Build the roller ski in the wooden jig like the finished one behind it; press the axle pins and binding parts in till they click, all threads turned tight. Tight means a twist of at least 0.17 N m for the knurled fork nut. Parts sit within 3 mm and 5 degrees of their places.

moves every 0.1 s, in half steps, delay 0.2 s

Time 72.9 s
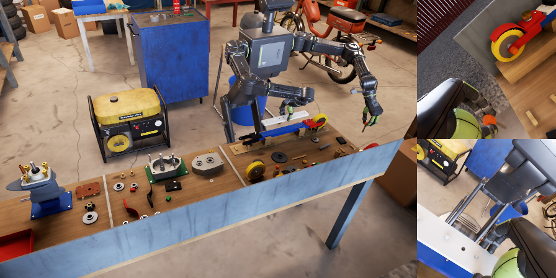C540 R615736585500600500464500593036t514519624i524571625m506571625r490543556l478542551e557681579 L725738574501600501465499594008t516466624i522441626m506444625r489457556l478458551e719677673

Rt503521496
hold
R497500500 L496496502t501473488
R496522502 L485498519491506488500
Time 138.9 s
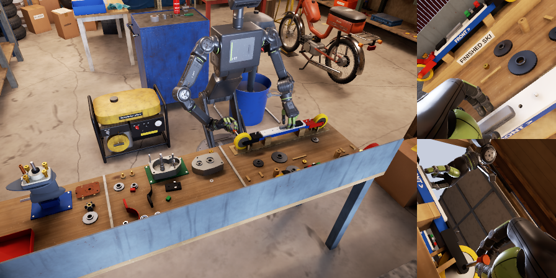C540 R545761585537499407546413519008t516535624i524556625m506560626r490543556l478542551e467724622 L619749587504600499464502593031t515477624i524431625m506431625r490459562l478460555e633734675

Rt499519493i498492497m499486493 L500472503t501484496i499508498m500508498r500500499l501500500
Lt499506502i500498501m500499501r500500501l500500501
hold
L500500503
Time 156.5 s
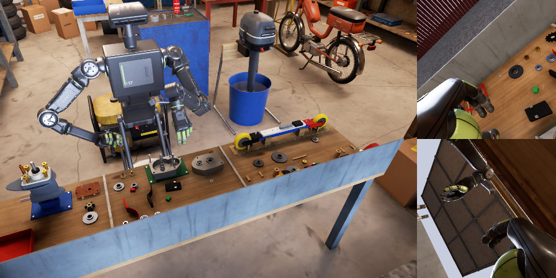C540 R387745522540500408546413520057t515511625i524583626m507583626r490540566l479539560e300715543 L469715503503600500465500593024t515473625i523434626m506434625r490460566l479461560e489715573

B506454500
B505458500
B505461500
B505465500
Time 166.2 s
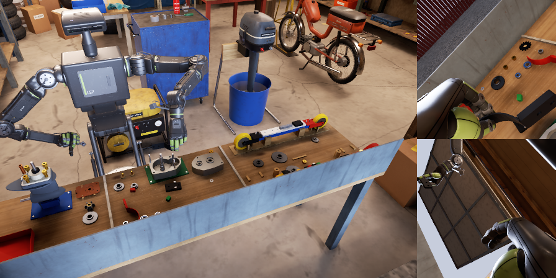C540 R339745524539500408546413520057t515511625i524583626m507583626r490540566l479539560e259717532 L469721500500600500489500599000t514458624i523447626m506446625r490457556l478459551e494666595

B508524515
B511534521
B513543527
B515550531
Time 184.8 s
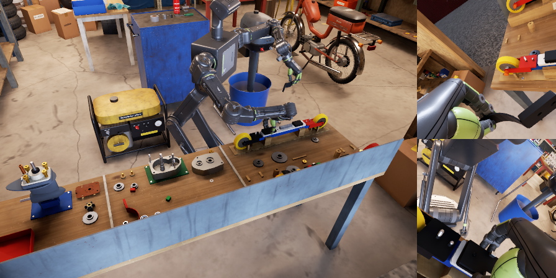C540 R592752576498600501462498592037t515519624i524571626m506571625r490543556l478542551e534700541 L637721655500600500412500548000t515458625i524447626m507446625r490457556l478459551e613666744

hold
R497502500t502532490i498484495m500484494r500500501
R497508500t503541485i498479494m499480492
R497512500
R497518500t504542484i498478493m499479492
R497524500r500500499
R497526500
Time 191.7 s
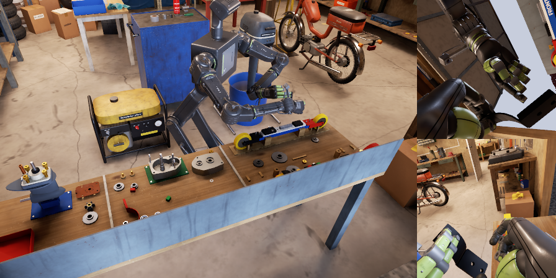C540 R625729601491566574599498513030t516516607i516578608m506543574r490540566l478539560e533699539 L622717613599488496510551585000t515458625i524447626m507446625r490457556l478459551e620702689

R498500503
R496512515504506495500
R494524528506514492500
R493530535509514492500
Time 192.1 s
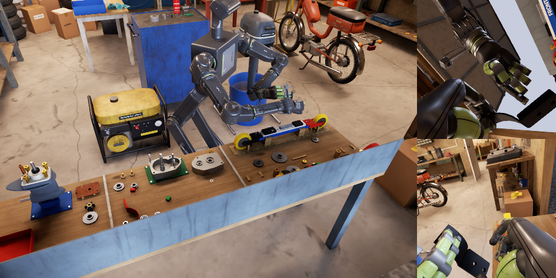C540 R625730602494566575599496512030t516516607i516578608m506543574r490540566l478539560e532700539 L622717613599487496510551586000t515458625i524447626m507446625r490457556l478459551e620702689

R495528536508510493500
R496524532504506495500
R499514524
R499506514
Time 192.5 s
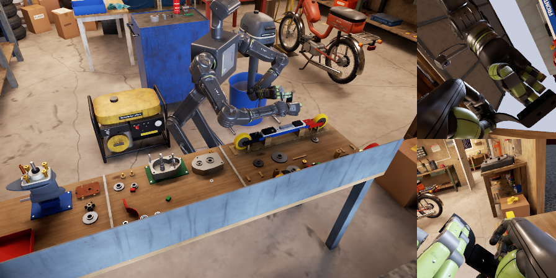C540 R625736609503562579600491504030t516516607i516578608m506543574r490540566l478539560e530706541 L622717613599487496510551586000t515458625i524447626m507446625r490457556l478459551e620702689

R498502506
hold
Rt501503499i501495500
Rt501504499
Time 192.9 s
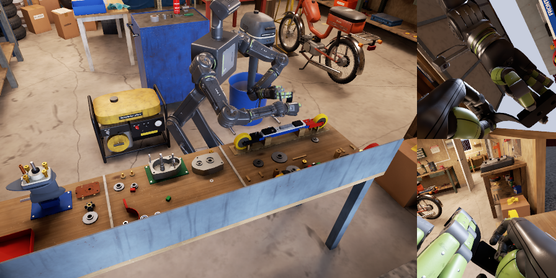C540 R625738611503562579600491503030t516516607i516578608m506543574r490540566l478539560e530706541 L622717613599487496510551586000t515458625i524447626m507446625r490457556l478459551e620702689

Ri501495500
Rt500505500i500495500
Rt500504500i500495500
R499498502i500495500
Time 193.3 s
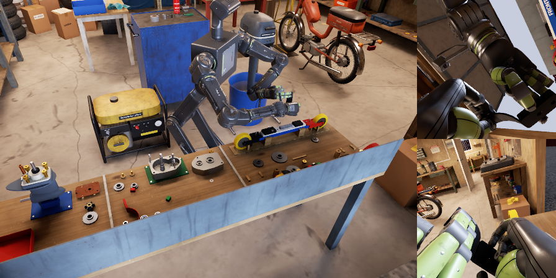C540 R625737611503562579600491503023t517520607i517572608m506543574r490540566l478539560e530706541 L622717613599487496510551586000t515458625i524447626m507446625r490457556l478459551e620702689

Ri501495500
Rt500498499i500499499
Rt500502499i501496498m500500498r500500499l501500499
Rt500507498i501493497m500500497r500500497l501500497
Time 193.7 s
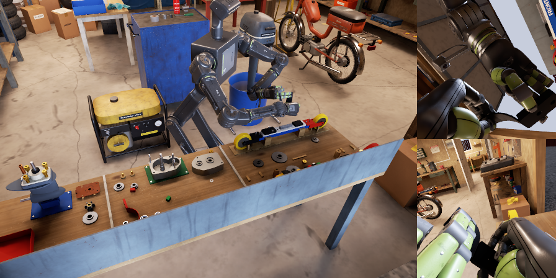C540 R625738610503562579600491503019t517521607i517568608m506543574r490540566l478539560e530706541 L622717613599487496510551586000t515458625i524447626m507446625r490457556l478459551e620702689

Rt500508498i501492497m500500497
Rt501509498i502490497m500500497r500500497
Rm500500497r500500497l501500497
Rt501509498m500500497
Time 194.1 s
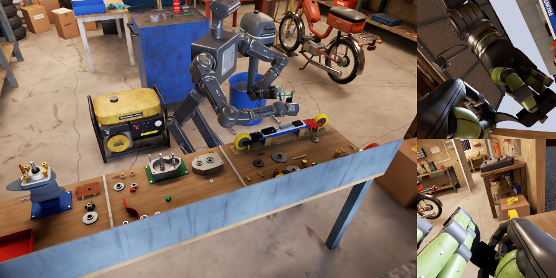C540 R625738610503562579600491503016t517523606i518567607m506543570r490540562l479539557e530706541 L622717613599487496510551586000t515458625i524447626m507446625r490457556l478459551e620702689

Rm500500497r500500497
Ri501490496m500500497r500500497l500500498
hold
Rm500500497r500501498l500501498
hold
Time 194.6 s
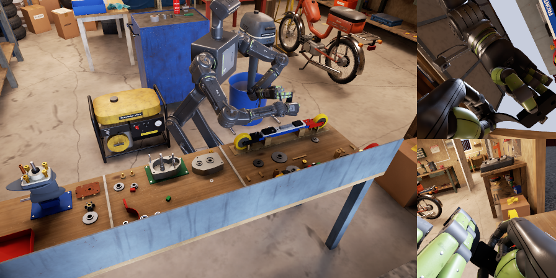C540 R625738611503562579600491503016t517524607i517567608m506543566r491540559l479539553e530706541 L622717613599487496510551586000t515458625i524447626m507446625r490457556l478459551e620702689

hold
Rm500501498r499501499l500501499 Le492526524
Le482552547
Le474562553
Rm500501500r500501499l500501499 L499496502498502499500e468560551
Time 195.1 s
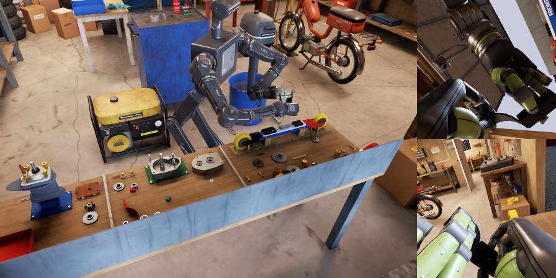C540 R625738610503562579600491503016t517524607i517567608m506544563r490541557l479541552e530706541 L622717613599487496510551586000t515458625i524447626m507446625r490457556l478459551e618707693

L499496502e463558548
Le458556541
Rr500502499 L499498502e453556537
Le449554534
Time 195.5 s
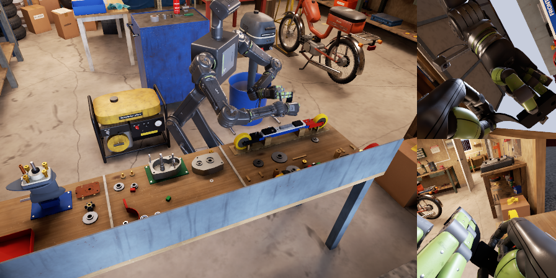C540 R625737611503562578600491503017t517524607i517567608m506545563r490542556l478542551e530706541 L622717613599487496510551585000t515458625i524447626m507446625r490457556l478459551e610720703

Le447552530
Le442550526
L499498502e437550522
Lt502484494i498509496e434546517
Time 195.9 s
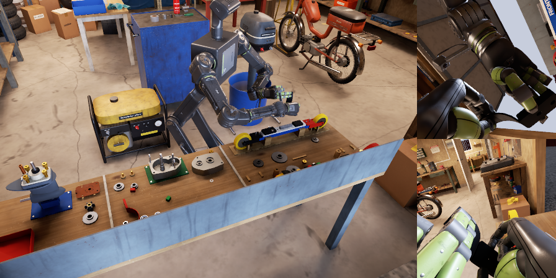C540 R625738611503562579600491503017t517524607i517567608m506545563r490543556l478542551e530706541 L622717613599487496510551585000t515458625i524447626m507446625r490457556l478459551e598732710

Le430544512
L499496502e427540507
Le422538503
L498498503e418534498
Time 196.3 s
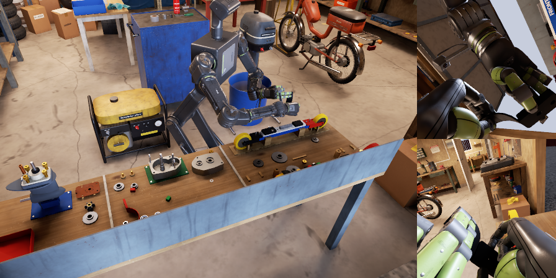C540 R625737611503562579600491503017t517524607i517567608m506545563r490543556l478542551e530706541 L622717613599488496510551585000t515458625i525447626m507446625r490457556l478459551e583742712

Le418530492
Lt501492497i499504498m499504498e432522490
L499498502t500501500i500501500m500500501e459512491
Lt500502500i500498500m500498500e482504497
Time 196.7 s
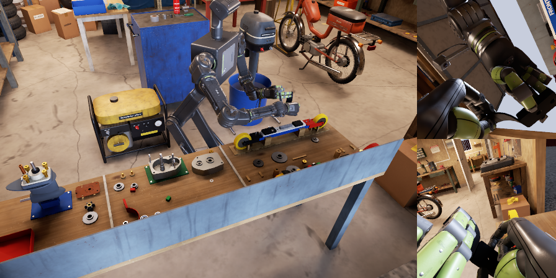C540 R625737611503562578600491503017t517524607i517567608m506545563r490543556l478542551e530706541 L621717613599488495510551585000t515458625i525447626m507446625r490457556l478459551e566748711

Lt500504500i500496500m500495500
Lt500510499i500489499m500489499r500501502l500501501
Lt500512500i499487500m500490500r500504504l500502505
Lt500509500i499491500r500501505l500501504
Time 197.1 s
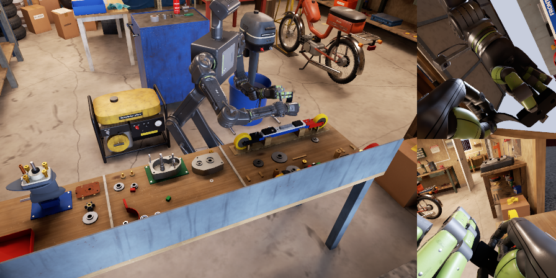C540 R625738610503562578600491503017t517524607i517567608m506545563r490543556l478542551e530706541 L622717613599487495511551585003t515462625i525445625m507443625r490457556l478459551e563749711

Lm500498500r500501503l500501503
Lr500500506l501501505
Li500501500l501501504
Lr500501505l501500504
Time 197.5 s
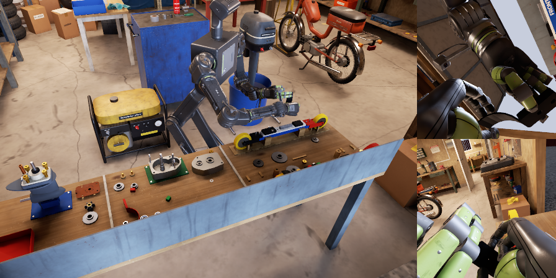C540 R625738611503562579600491503017t517524607i517567608m506545563r490543556l478542551e530706541 L621717613599487495511551585022t515472625i524434625m507434625r490459560l478460555e563749711

hold
L492500504
L482500504
R506498495 L468502503
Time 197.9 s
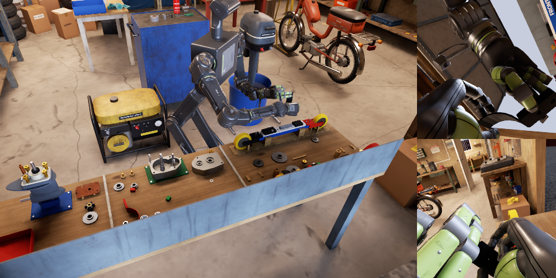C540 R625738611503562579600491503017t517524607i517567608m506545563r490543556l478542551e530706541 L621717613599487495511551585022t515472625i524435625m507435625r490460566l479461559e563749711

R525500481 L455504503
R519504469496490495500 L444504510
R494504462488470486500 L440506522502500501500
R467504462483456479500 L452512529505504509500
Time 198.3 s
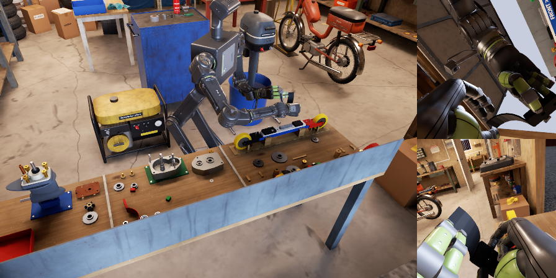C540 R628738608503562578599491504017t517524607i517567608m506545563r490543556l478542551e532708543 L614718614599487495511551585022t515472625i524435625m507435625r490460566l479461560e558749713

R451502462483452477500 L476522527514510524500
R445504463483450477500t499508496 L499530522520516533500
R444504464481450475500e495488491 L509534517522518534500
R443502466481450475500 L516534512520518536500
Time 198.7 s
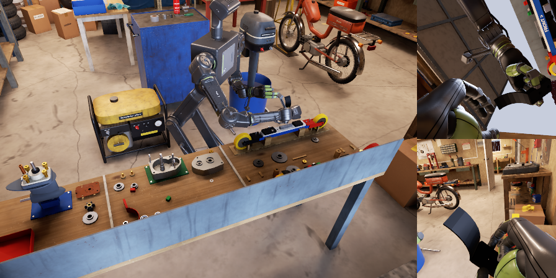C540 R620740599489571569591479536017t517524607i517567608m506545563r490543556l478542551e530710544 L606723619599500490509546588022t515472625i524435625m507435625r490460566l479461560e551748721

R443502466481452478500 L518532509520520536500e572482531
R442504468481452478500 L520534507520520536500e592476528
R442504468481450475500 L518534509522518537500
R442502468481450475500 L520534507522518537500
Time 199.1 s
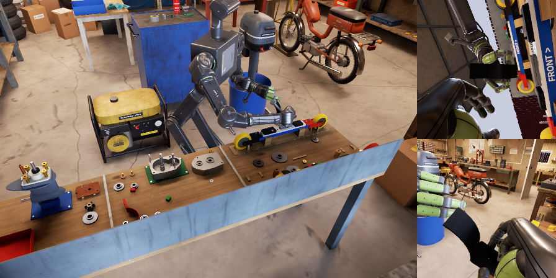C540 R608741590480583553567472569017t516524606i517567608m506545563r490543556l478542551e529707541 L610732621594528478512534593022t515472625i524435625m507435625r490460566l479461560e564744728

R440504466481452478500 L520534507522518537500
R439504468481452478500 L520536507522518537500
R439504468481450478500 L521536506521518539500
R437504467481450478500e479480481 L522536507521518539500
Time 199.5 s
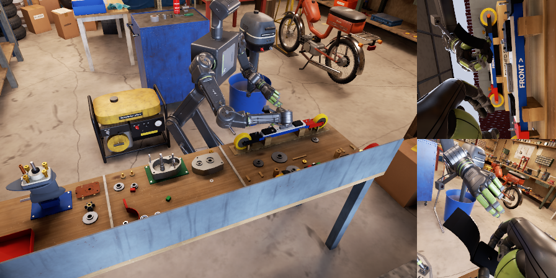C540 R595743582480592533533475591017t516524606i517568608m506545563r490543556l478542551e525705538 L614740622579555474517521596022t515472625i524435625m507435625r490460566l479461560e583735731

R437504467481452478500e473478479 L522534507522520537500
R439506468481452478500 L521534506523520538500
R445510470481452478500 L522534504521518539500
R453516476485458481500 L522534504521518539500
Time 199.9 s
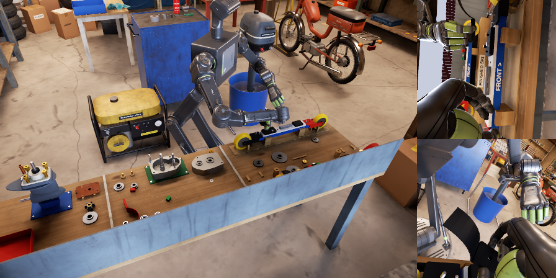C540 R582744574488598513494486599017t516524606i517568608m506545563r490543556l478542551e519701534 L619750624558578476525511596022t515472625i524435625m507435625r490460566l479461560e599722732

R465526483488468486500 L520532503522518537500
R477524490492480491500 L519528502522518537500
R490512497496490495500 L516526502521518539500
L514522501522518537500
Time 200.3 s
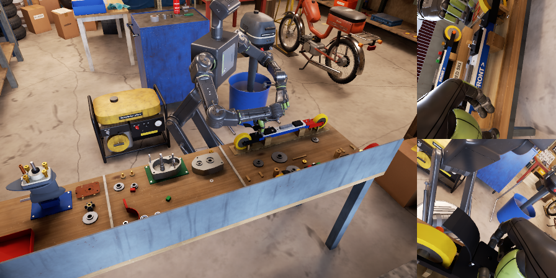C540 R574749568499600500465499594017t516524606i517568608m506545563r490543556l478542551e514701532 L623758625531594485536503593022t515472625i524435625m507435625r490460566l479461560e608715727

L513518500522518537500
L507510498516514528500
L500504500507506513500
hold
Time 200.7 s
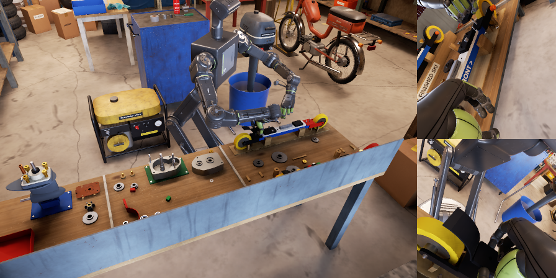C540 R573750568501600500463501593017t516524606i517568608m506545563r490543556l478542551e514701532 L626763625503600498547500588022t515472625i524435625m507435625r490460566l479461560e613713715

hold
hold
Lt500501500i500498501m500501500
Lt500509502i499488503m499507496
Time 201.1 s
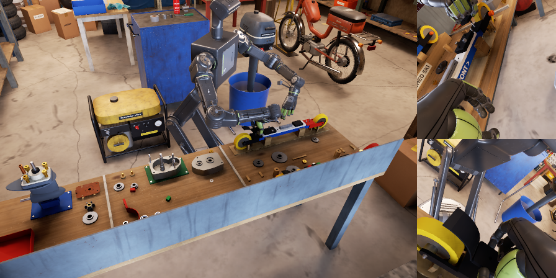C540 R573750568501600500463501593017t516524606i517568608m506545563r490543556l478542551e513701532 L625764625500600500549500587022t515472625i524435625m507435625r490460566l479461560e613713715

Lt499523502i497474502m498521476
Lt500534499i494466498m499522459
Lt500531497i495471496m500512462
Lt501520496i494483496m501501474
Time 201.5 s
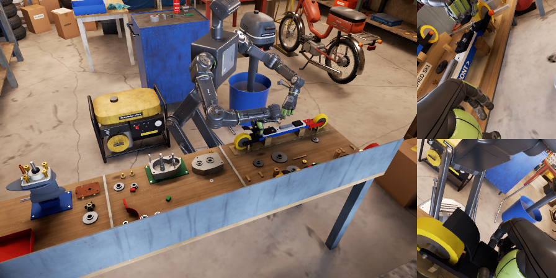C540 R573750568501600500463501593017t516524606i517568608m506545563r490543556l478542551e514701532 L626764625500600500549500587038t515486627i522417628m505450611r490460566l479461560e613713715

Lm501499488
Lt500503499m501500493
hold
R499498502500500503500 Lm500500499
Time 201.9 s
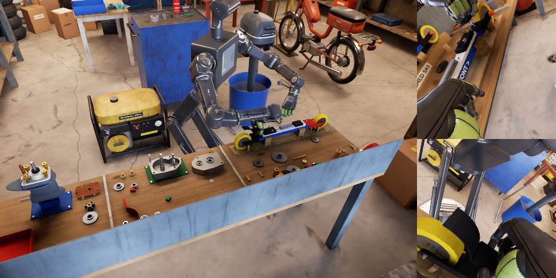C540 R573750568501600500463501593017t516524606i517568608m506545563r490543556l478542551e514701532 L626764625500600500549500587071t515511623i516394624m506456576r490460566l479461560e613713715

R500502500504498505500
R500506500505498506500
R499508502
R498508503
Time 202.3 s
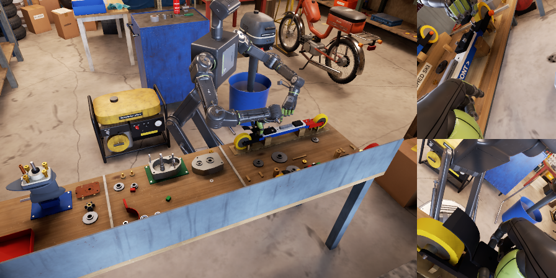C540 R573751568498600501462498593017t516524606i517568608m506545563r490543556l478542551e515701533 L626764625500600500549500587072t515512623i515395624m506456574r490460566l479461560e613713715

R499508502
R499508502
R499508502
R499510502
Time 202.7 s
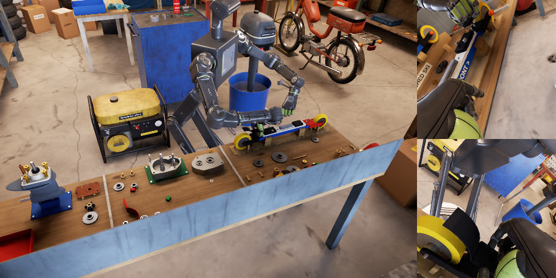C540 R573753568497600502462497592017t516524606i517568608m506545563r490543556l478542551e515702533 L626764625500600500549500587072t515512623i515395624m506456574r490460566l479461560e613713715

R499510502
R499508502
R499508502t501507498
R497508500
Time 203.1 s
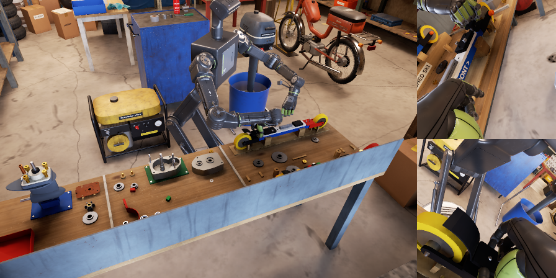C540 R573756568497600502462497592017t516524606i517568608m506545563r490543556l478542551e515703533 L626764625500600500549500587072t515512623i515395624m506456574r490460566l479461560e613713715

R497508500
R499508502
R499510502
R499508502
